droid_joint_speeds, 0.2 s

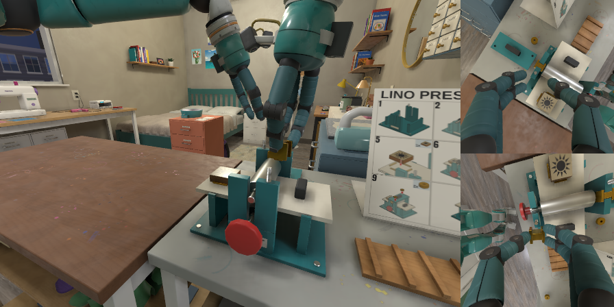R joints 103 2 -58 63 -96 96 -113, 403 204 203, -5 12 -99, 97 23 -2, 19, tips 0 -18 144, 12 17 147, -12 18 146. L joints 59 85 -37 104 -84 73 -96, 507 331 220, 33 -27 -90, -64 -77 0, 33, tips 0 25 145, 12 -25 147, -12 -25 147. Torso joints 473. Base. Head 46 19. Camera 173 67 268, 66 68 -32, 72 -70 0

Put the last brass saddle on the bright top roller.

[0.14, -0.36, -0.04, -0.45, 0.01, -0.13, -0.56, 0.97, 0.000, 0.000, 0.000, 0.000, 0.000, 0.000, 0.000, 0.000, 0.000, 0.01, -0.01, 0.00, 0.00, 0.00, 0.00, 0.00, 0.74, 0.000, 0.000, 0.000, 0.000, 0.000, 0.000, 0.000, 0.000, 0.000, 0.000, 0.000, 0.000, 0.00, 0.00, 0.00]
